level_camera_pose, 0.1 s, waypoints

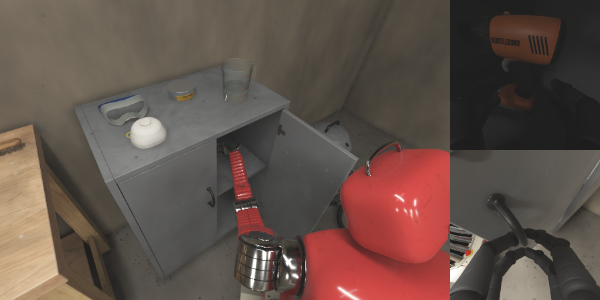R 469 851 569, -70 72 1, 9 7 99, 0, tips 19 -5 146, 18 5 145, -18 4 145, -18 -6 145. L -161 802 818, -95 24 19, 18 -5 98, 86, tips 18 51 147, 18 -52 147, -18 -51 147, -18 51 147. Camera 915, 2 70 72, 100 -2 0
R617713392430572501509507599000t500500500i500500500m500500500r500500500 L460700455405524519518495598086t500500500i500500500m500500500r500500500

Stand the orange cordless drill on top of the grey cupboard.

R617713392430571501509507599000t500520488i500472482m500473483r500528483 L451703456405524519519495598079t500497500i500505500m500505500r500495500
